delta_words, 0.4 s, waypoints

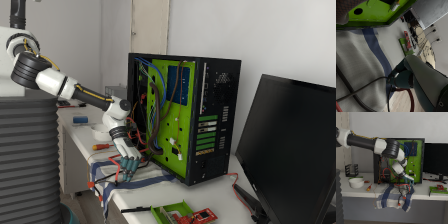R -117 423 819, -14 97 -20, 82 0 -57, 0, tips 15 39 126, 16 54 126, 6 45 65, -10 43 57, -22 41 52. Camera 1188, 1 21 98, 100 -6 0

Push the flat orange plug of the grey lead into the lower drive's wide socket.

R right 0 tipaway 0 open 1t501514496i502488497m500500500r500500500l500500500
